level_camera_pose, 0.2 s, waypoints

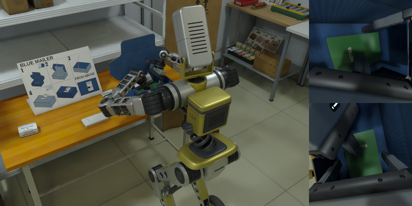R -14 992 1609, -35 91 -23, -56 -1 83, 110. L -31 1009 1593, 33 80 51, 88 -45 13, 0. Base. Camera 1792, 0 57 82, 100 0 0
R497748652465591477444499583110 L492752648533580551588455513000 B500500500

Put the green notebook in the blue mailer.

R496748652465591477444499583110 L492754648533580550588455514000
